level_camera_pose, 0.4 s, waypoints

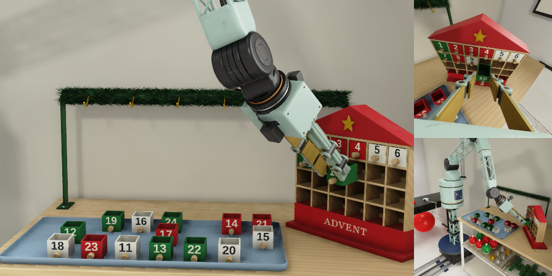R 259 260 1327, 58 66 48, 63 0 -77, 43. Base. Camera 448, 0 15 99, 100 -1 0
R565565582558566548563500423043 B500500500

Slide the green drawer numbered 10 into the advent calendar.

R567565583559566547563500422033
